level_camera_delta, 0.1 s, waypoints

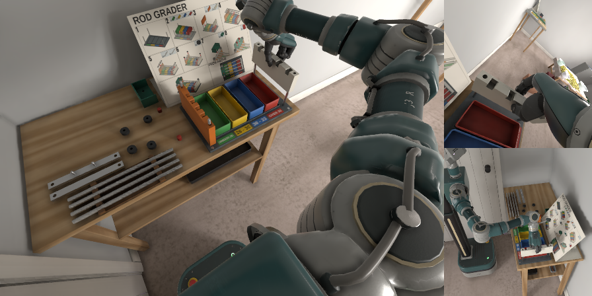R 178 422 606, 4 100 3, 86 -5 51, 16, tips 14 33 123, 22 63 125, 7 64 124, -10 43 56, -22 42 51. Base. Head -32 59. Camera 563, 0 85 52, 100 0 0

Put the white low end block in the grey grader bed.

R502504498499500500486t504526489i499486495m499488494r500500500l501499500 B500500500
